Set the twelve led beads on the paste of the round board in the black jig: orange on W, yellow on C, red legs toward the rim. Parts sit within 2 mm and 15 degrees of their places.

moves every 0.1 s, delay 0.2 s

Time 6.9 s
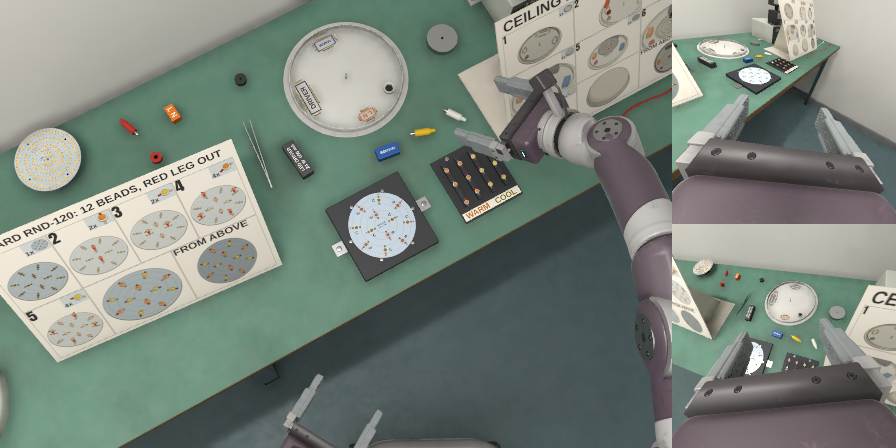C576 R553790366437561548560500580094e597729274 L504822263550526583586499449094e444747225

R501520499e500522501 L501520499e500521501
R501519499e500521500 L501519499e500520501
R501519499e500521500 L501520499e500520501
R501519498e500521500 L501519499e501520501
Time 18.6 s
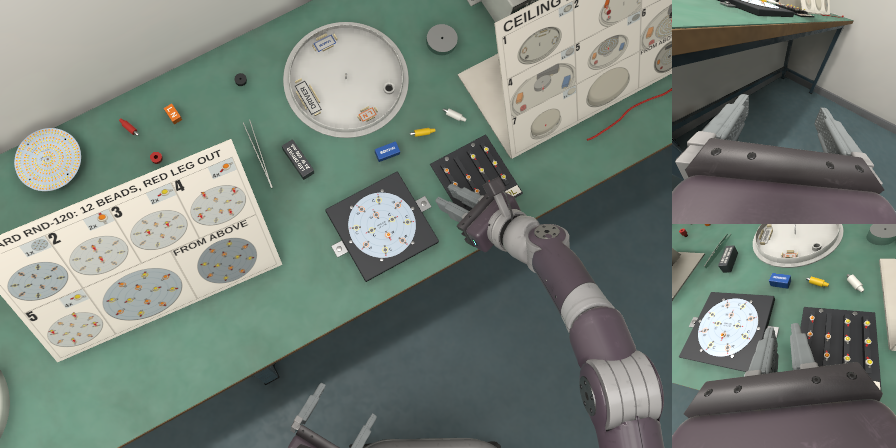C576 R552845351443561554569501572022e595770264 L504871263549526583586499449094e445796225

R515506507500501500500
R507502503
hold
R501499499
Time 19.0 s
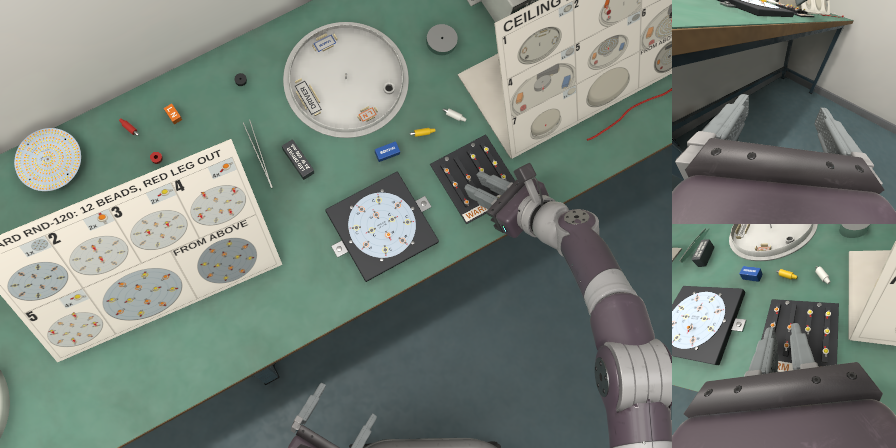C576 R562848356443562554570501572022e599773267 L504871263549527583586499449094e445796225

hold
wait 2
R500502498
R499504496
R499505497
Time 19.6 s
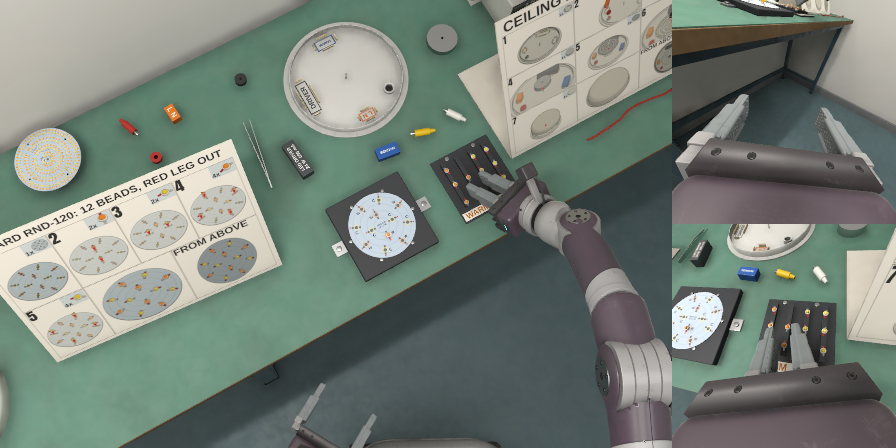C576 R562848356444562555570500572022e599773267 L504871263550526583586499449094e445796225

R500504498
hold
hold
hold
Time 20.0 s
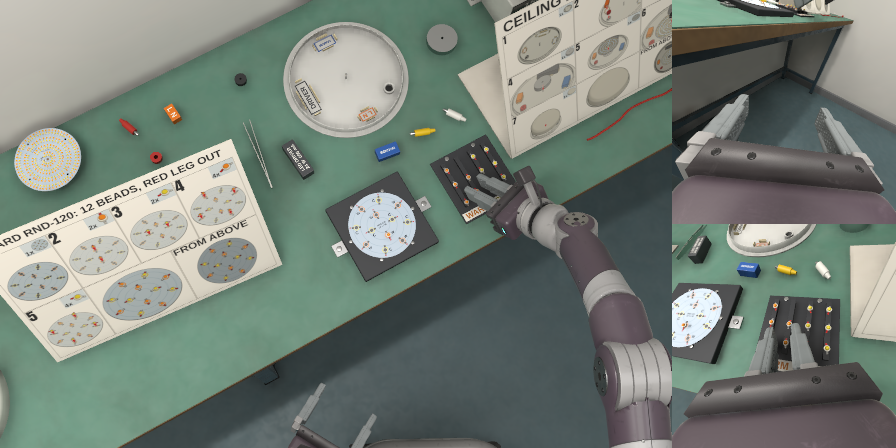C576 R561850355444562555570500571022e599774267 L504871263550526583586499449094e445796225

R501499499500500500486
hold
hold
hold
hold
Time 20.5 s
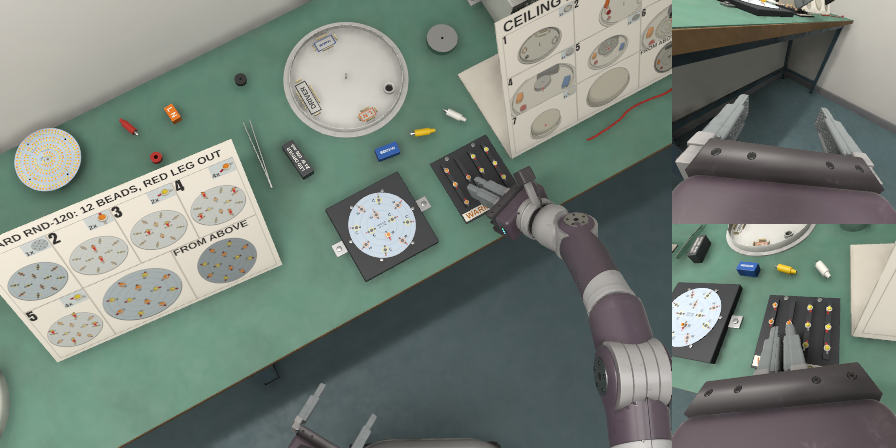C576 R561850355444562555570501571008e599774267 L504871263550526583586499449094e445796225

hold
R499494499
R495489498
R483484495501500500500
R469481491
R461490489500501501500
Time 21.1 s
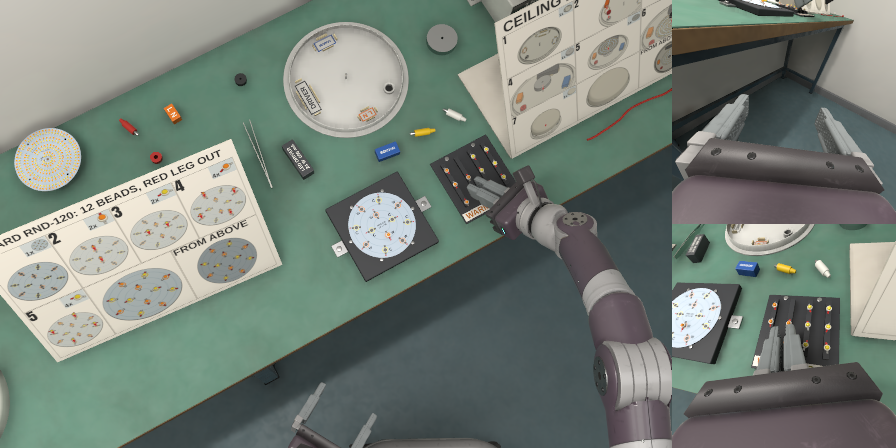C576 R560848355444562555570500571007e597771265 L505871264550527583586499449094e445795225

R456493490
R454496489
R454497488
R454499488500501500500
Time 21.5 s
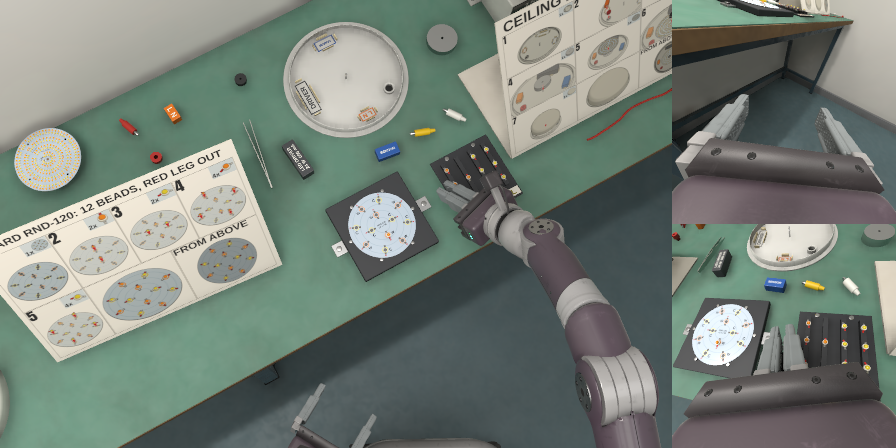C576 R542844350445562556571500570008e587770262 L504871263549527583586499449094e445796225

R456501488
R463506489
R473509492
R485506496
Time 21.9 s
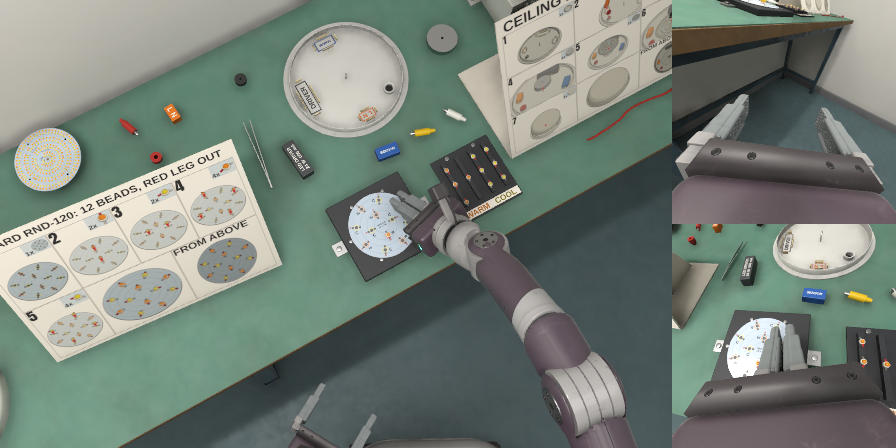C576 R522845346446562556572500570007e577771260 L504871263549526583586499449094e445796225

R494502497
R499499499
hold
hold
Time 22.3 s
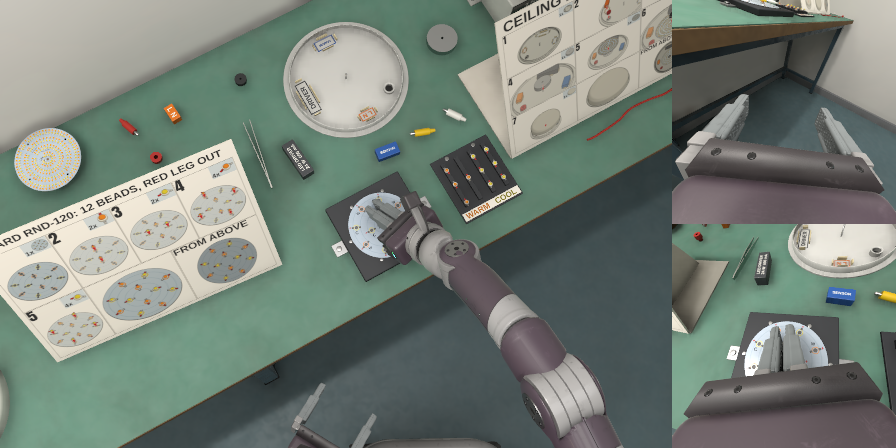C576 R516847344445562556572500570007e575773260 L504871263550527583586499449094e445796225

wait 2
R501501499500501500500
R501503499
R501503499
R501502499
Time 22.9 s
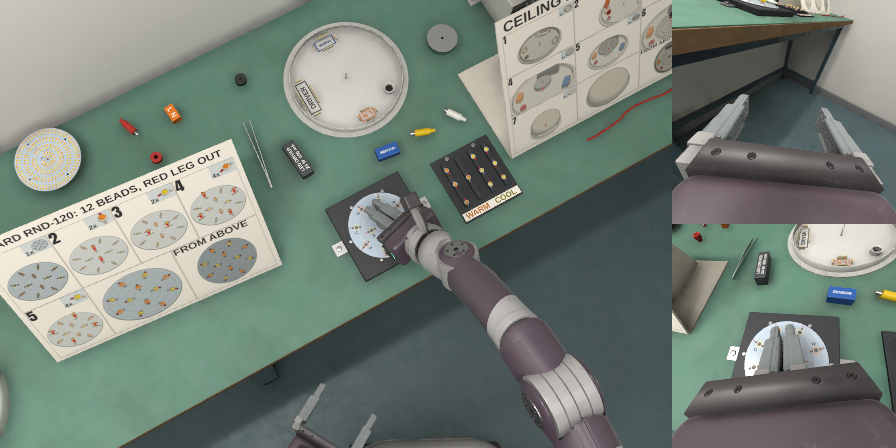C576 R516848344446562557572500569007e574774260 L504871263550526583586499449094e445796225

R501501499
hold
R501500499
hold
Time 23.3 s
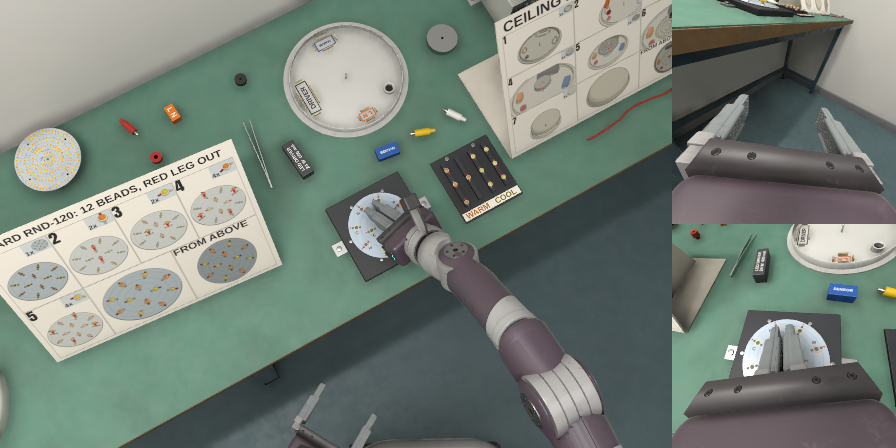C576 R516849344446562557572500569007e574775260 L504871263550526583586499449094e445796225

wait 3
R501500499
hold
hold
R501500499500500500515
hold
hold
